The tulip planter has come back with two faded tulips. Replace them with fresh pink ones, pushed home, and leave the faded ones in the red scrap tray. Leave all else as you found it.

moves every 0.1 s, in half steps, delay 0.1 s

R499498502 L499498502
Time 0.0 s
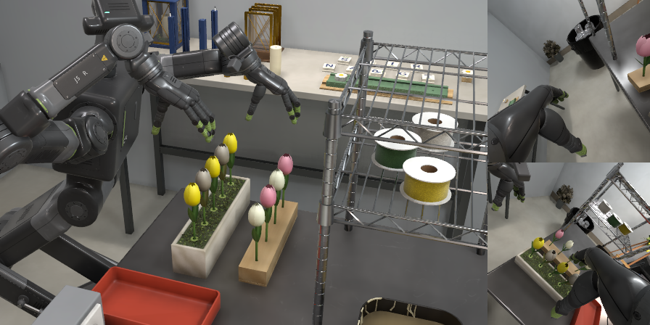C530 R471645542500600500600500490096t515488623i521606624m504606625r487607622l472604602e388632506 L520667608500600500400500510096t515512623i521394624m504394625r487393622l472396602e497654681

hold
Ri501500500r500489501l500498501
Ri502500500m501500500r500458494l502476507
Ri502500500m502500500r502437467l506446496
Rm502500500r503451448l507440468
Rl505463455
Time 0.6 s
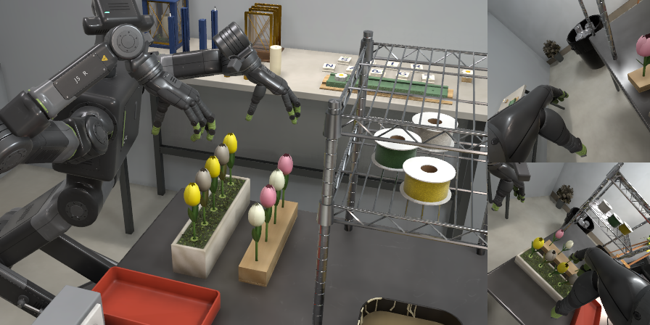C530 R471645542500600500600500490096t515488623i523605624m505606625r488561612l474575609e388632506 L520667608500600500400500510096t515512623i521394624m504394625r487393622l472396602e497654681

Rl501490466
Rl500500486
Ri500498501r500500495l500501494
R503498505500496500500t500506501i500491501m500494500
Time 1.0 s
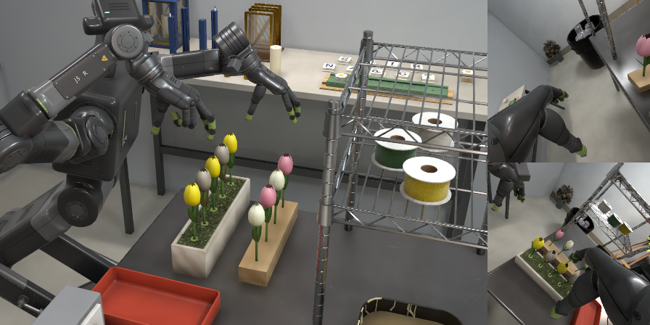C530 R471645542500600500600500490096t515488623i523606624m506606625r490540571l478538563e388632506 L520667608500600500400500510096t515512623i521394624m504394625r487393622l472396602e497654681

R515498510500492500500t500511501i500486501m500488500
R527498518500486500500t500512501i501488500m500488500
R539500523500480500500t500513500i501490500m500488500
R547504527500476500500t500511500i500496500m500489500
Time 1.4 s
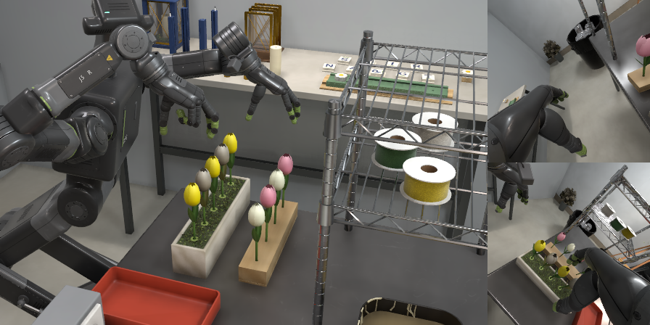C530 R473645543500600500600500494084t515496624i523593626m506597625r490540566l479539560e390630507 L520667607500600500400500510096t515512623i521394624m504394625r487393622l472396602e497654681

R553508529499472498500t500506500i500496500m500495500
R551514528499474498500t500501500i500501500m501500500
R544522525500478500500t500507500i500497500m500498500r500501499l500500499
R532526520502482499500t500502500r500501500l501500500
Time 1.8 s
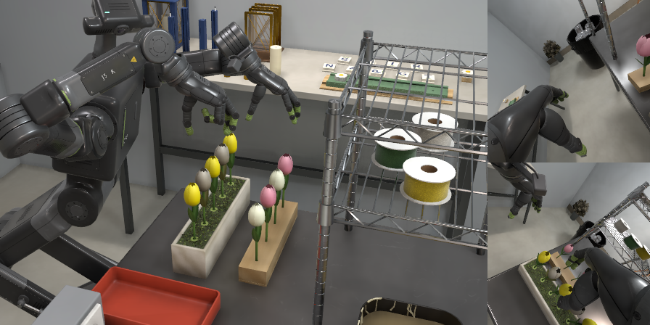C530 R484646548500600500599500513064t515508624i524586626m506587625r490540566l479539560e397625509 L520667608500600500400500510096t515512623i521394624m504394625r487393622l472396602e497654681

R521524515501488498500t500506500m500496500r500500499l500500499
R508516508501494498500t500498500m500499500r500500501l501500500
R501506504499498498500
Rl500500501
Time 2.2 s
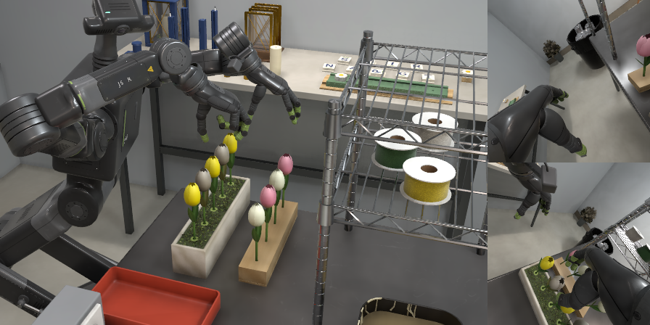C530 R490652552500600500597500524057t515512624i524584626m506584625r490540566l479539559e402625508 L520667608500600500400500510096t515512623i521394624m504394625r487393622l472396602e497654681

hold
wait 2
R497496503
R495494505
hold
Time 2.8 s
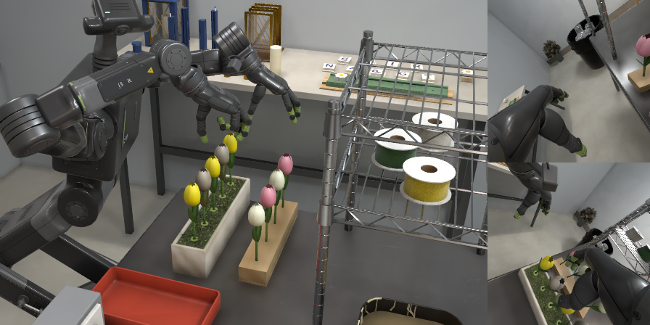C530 R491652552500600500597500525060t515509624i524584626m506584625r490540567l479539560e402625508 L520667608500600500400500510096t515512623i521394624m504394625r487393622l472396602e497654681

hold
hold
R501504502t500504500i500497500m500497500
R501512502t500505500i500496500m500495500
R500520500t500501500i500500499m500499500r500500499
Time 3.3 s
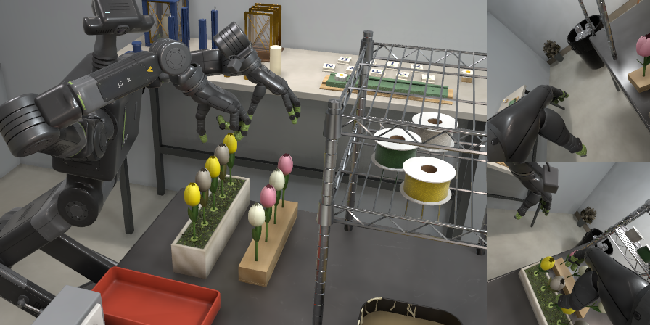C530 R491652552500600500597500525059t515510624i524583626m506584625r490540567l479539560e402625508 L520667608500600500400500510096t515512623i521394624m504394625r487393622l472396602e497654681

R498526501t500508499i500496499m500496499l500500499
R498532501t500501500i500498500m500499500
R499532502t500505500i500497501m500496500
R499524502t500498500i500500501m500500501
